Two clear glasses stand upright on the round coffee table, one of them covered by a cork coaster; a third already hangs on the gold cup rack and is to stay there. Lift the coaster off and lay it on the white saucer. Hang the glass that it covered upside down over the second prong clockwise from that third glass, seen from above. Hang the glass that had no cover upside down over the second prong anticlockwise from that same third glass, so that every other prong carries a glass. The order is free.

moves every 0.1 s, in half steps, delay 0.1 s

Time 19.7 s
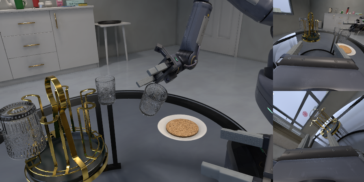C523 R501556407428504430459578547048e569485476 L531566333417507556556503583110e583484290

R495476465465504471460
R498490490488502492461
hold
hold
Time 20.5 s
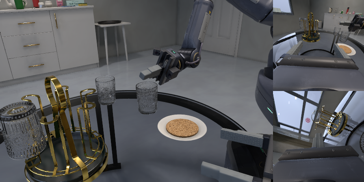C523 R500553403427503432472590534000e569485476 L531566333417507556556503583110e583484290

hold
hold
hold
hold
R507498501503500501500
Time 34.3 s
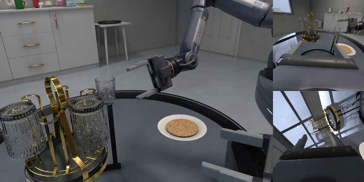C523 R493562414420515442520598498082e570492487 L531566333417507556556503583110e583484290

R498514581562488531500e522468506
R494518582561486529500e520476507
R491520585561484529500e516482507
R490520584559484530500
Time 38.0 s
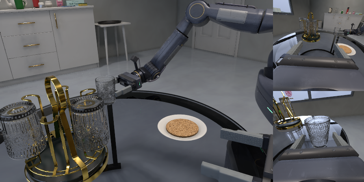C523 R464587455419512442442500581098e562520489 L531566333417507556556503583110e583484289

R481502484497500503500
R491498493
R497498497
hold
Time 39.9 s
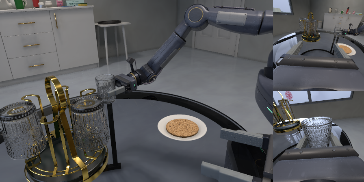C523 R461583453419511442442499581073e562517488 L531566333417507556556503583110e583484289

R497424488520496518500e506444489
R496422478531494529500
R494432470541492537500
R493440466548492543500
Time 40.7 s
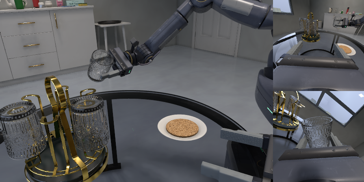C523 R458556441421505439453431555073e563501480 L531566333417507556556503583110e583484290

R490454452552494550500
R489458451552496548500
R487460451552496548500
R488460449550496549500
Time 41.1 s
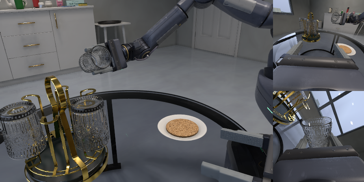C523 R455547430422501437483403519073e562497472 L531566333417507556556503583110e583484290

R488462449550496549500
R488464449550498549500
R489464446551498551500
R487470445548500550500e492502454
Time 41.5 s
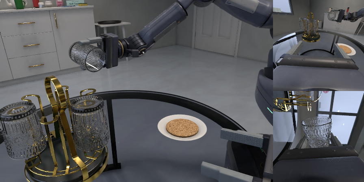C523 R452539419424498435519404481073e560496465 L531566333417507556556503583110e583484290

R486472443549500552500
R488474444549500552500
R488476444549502552500
R497480443549502552500
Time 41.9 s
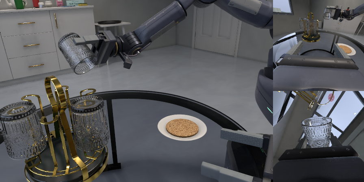C523 R448534406426494433552432449073e559498455 L531566333417507556556503583110e583484290

R503488447546504550500
R503496449545504549500
R500504451540504542500
R490510454533502534500
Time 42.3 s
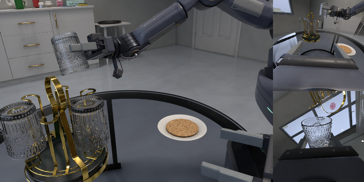C523 R448532394428490432568476431073e558501447 L531566333417507556556503583110e583484290

R480510461523502525500
R479506470516502517500
R483502479508502510500
R489500489
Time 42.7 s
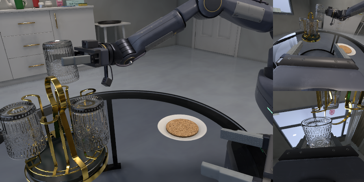C523 R443535385428490431569500428073e556509441 L531566333417507556556503583110e583484290

R496498495
hold
hold
hold
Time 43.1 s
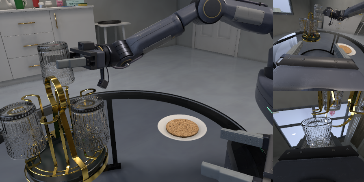C523 R442535384428490431569500428073e555511440 L531566333417507556556503583110e583484290

R503496501
hold
R503494503
hold
R503496501
hold
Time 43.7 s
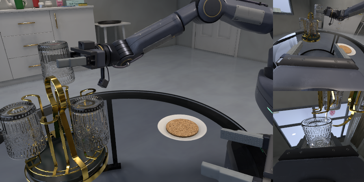C523 R443535385428490431569500428073e555510441 L531566333417507556556503583110e583484290

hold
R503502501
R503508501
R503522501
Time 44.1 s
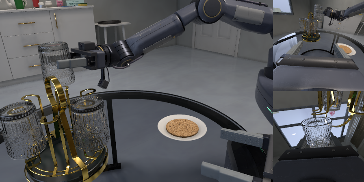C523 R443537384428489431569500428073e555511441 L531566333417507556556503583110e583484290

R503536501
R502550499
R502556499499500503500e494552491
R503560497e496556491
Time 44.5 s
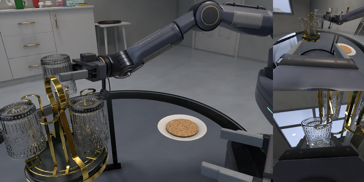C523 R443547384428489431569500428073e554519440 L531566333417507556556503583110e583484290

R503558497e497556493
R502550499500500500500
R503542501
R503528501
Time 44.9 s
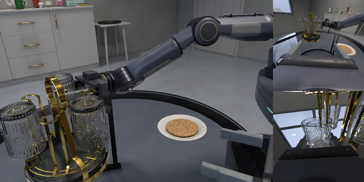C523 R443559384428489431569500428073e554530439 L531566333417507556556503583110e583484290

R502518499
R502508499
hold
hold
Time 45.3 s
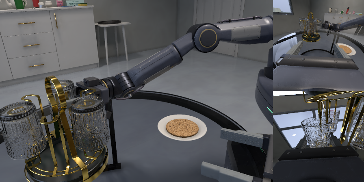C523 R443562383428489431569500428073e554533439 L531566333417507556556503583110e583484289

R503500501500500500510
R503500501500500500509
hold
hold
R503498503
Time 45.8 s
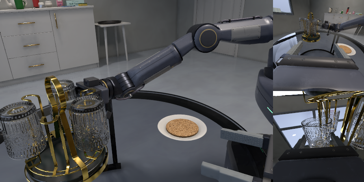C523 R443562383428489431569500428082e554533439 L531566333417507556556503583110e583484290

R507498506
R515498516
R526496526
R538496536
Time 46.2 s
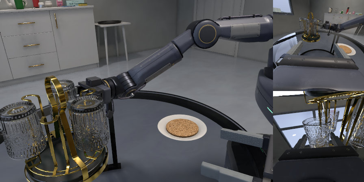C523 R446562387428489431569500428082e553527441 L531566333417507556556503583110e583484289

R551494546502500499500
R557490550507500495500e508416531
R562484553511498489500
R561478549515498483528
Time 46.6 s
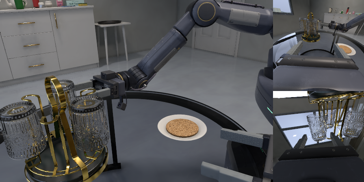C523 R458560397428495431569500428082e555508449 L531566333417507556556503583110e583484290

R557472546520500479500
R556470542523500478500
R555468540525498475500
R551470536521498477500
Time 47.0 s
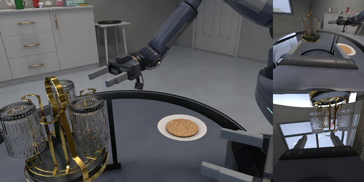C523 R470554406429518432569500428096e564486453 L531566333417507556556503583110e583484290

R544474534518500480500
R531482524516500485500
R519486516510500492500
R509492507505500496500
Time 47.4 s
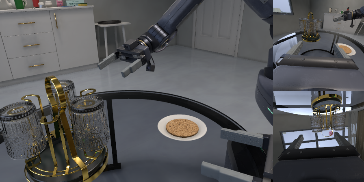C523 R477550412432533435569500428110e572475454 L531566333417507556556503583110e583484290

R504498505
hold
hold
hold
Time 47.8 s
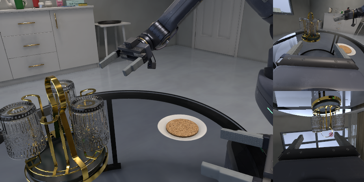C523 R477550412432534435569501428110e573475454 L531566333417507556556503583110e583484290

hold
hold
R502498499
hold
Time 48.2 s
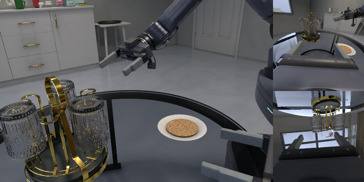C523 R477550412432534435569501428110e573475454 L531566333417507556556503583110e583484290

hold
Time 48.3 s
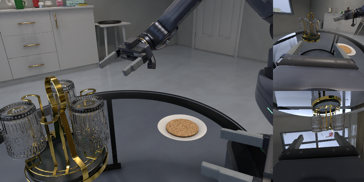C523 R477550412432534435569501428110e573475454 L531566333417507556556503583110e583484290

hold
hold
hold
hold
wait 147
done
